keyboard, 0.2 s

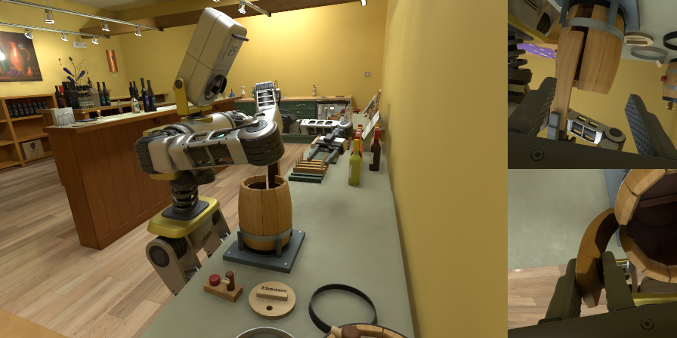R 49 250 922, 9 97 21, -37 22 -90, 21. L 230 313 1036, -66 44 -62, 68 0 -73, 70. Base. Camera 554, -2 31 95, 100 5 0

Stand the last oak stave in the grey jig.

R> a4 f12 s12 x21
